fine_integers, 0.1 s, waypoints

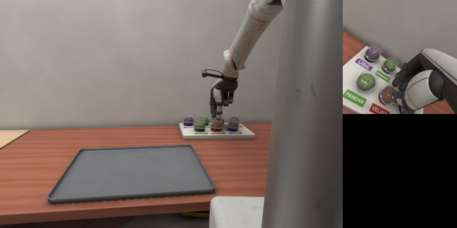R 851 62 897, 5 0 -100, 100 7 5, 9, tips 20 51 177, 34 82 178, 9 80 177, -14 57 94, -30 55 85. Base. Camera -214 249 1143, 97 2 -22, 3 -100 0
85090,6188,89706,21128,22730,533,873,2013,5120,17660,3351,8215,17798,884,8032,17718,-1402,5707,9411,-3028,5544,8483,0,0,0

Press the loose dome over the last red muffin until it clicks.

84610,6203,87740,21289,22867,322,682,2108,5181,17713,3395,8151,17817,881,8166,17834,-1416,5662,9402,-2997,5538,8459,-21,37,-1
